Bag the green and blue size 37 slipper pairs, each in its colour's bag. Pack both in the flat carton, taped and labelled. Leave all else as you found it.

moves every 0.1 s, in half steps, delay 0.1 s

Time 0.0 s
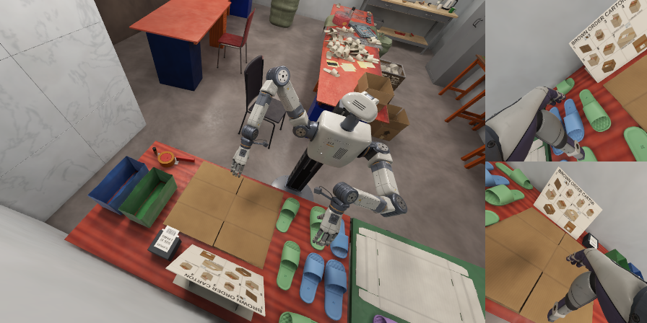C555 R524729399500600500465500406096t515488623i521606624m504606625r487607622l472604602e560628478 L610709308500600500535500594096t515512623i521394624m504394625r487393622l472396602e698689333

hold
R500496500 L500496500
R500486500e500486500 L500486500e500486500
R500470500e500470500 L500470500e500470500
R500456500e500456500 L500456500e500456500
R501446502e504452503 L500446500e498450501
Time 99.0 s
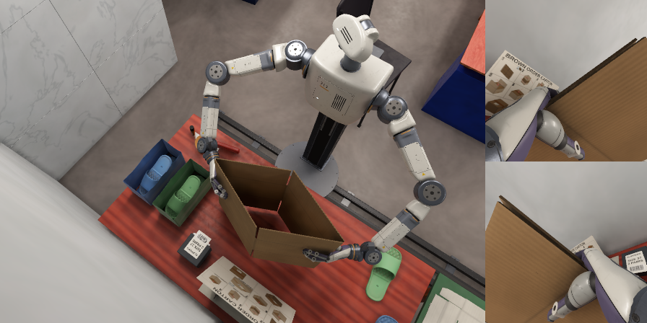C566 R486837375586501449449493414096t515488623i521604625m504606625r487607621l472604603e471802490 L569837316424500564564506576096t515512623i521394624m504394626r487393622l472396602e673805355

L498500504
hold
hold
hold
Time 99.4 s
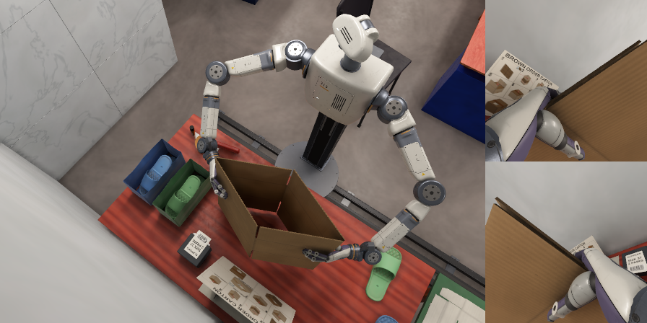C566 R486837375586500449449493414096t515488623i521604625m504606625r487607621l472604603e471802490 L569837316424500565564506576096t515512623i521394624m504394626r487393622l472396602e673806355

hold
hold
hold
hold
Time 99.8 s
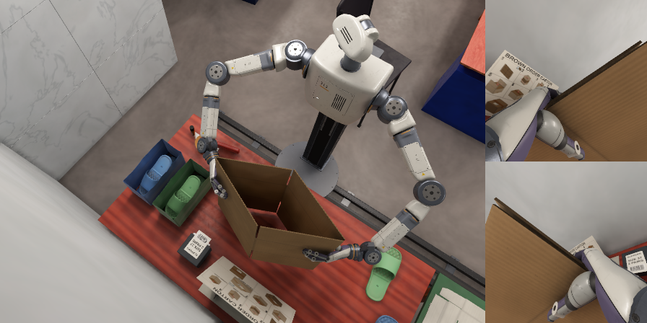C566 R486837375586500449449493414096t515488623i521604625m504606625r487607621l472604603e471802490 L569837316424500565564506576096t515512623i521394624m504394626r487393622l472396602e673806355

hold
hold
hold
hold
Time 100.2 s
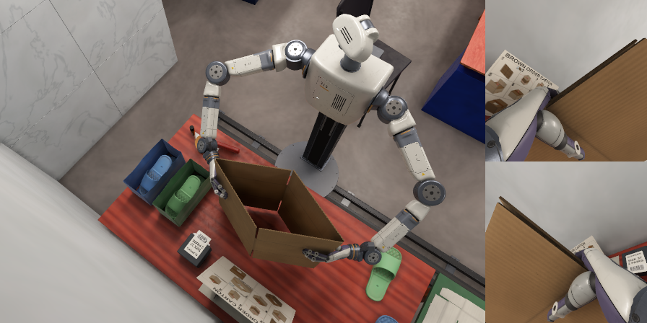C566 R486837375586500449449493414096t515488623i521604625m504606625r487607621l472604603e471802490 L569837316424500564564506576096t515512623i521394624m504394626r487393622l472396602e673806355

hold
hold
hold
hold
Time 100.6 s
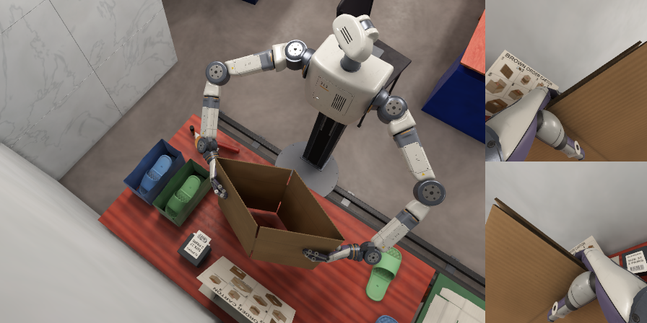C566 R486837375586500449449493414096t515488623i521604625m504606625r487607621l472604603e471802490 L569837316424500565564506576096t515512623i521394624m504394626r487393622l472396602e673806355

hold
hold
hold
hold
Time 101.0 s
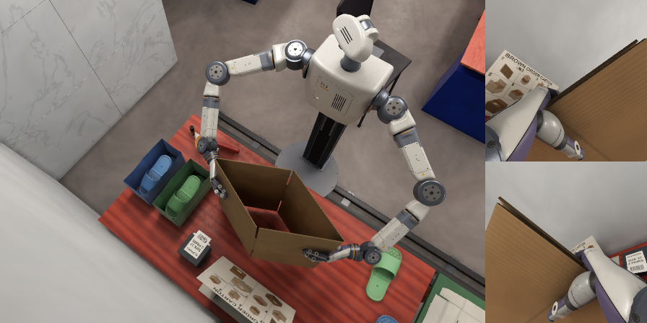C566 R486837375586500449449493414096t515488623i521604625m504606625r487607621l472604603e471802490 L569837316424500565564506576096t515512623i521394624m504394626r487393622l472396602e673806355

hold
hold
hold
hold
